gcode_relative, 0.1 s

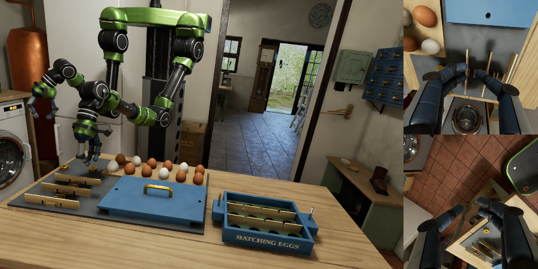R 468 -304 180, 11 -8 -99, -82 56 -14, 25, tips 0 -22 145, 12 20 146, -12 20 146. L 625 97 128, -11 -3 -99, 97 21 -11, 14, tips 0 16 146, 12 -15 146, -12 -14 147. Base. Camera 1198 645 501, -92 -25 -32, -30 95 12

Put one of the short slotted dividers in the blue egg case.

T1 G91 G1 X0.0 Y0.0 Z0.0 A0.0 B0.0 C0.0 S25.3
T2 G91 G1 X-2.0 Y-4.2 Z-9.4 A0.0 B0.0 C0.0 S13.6
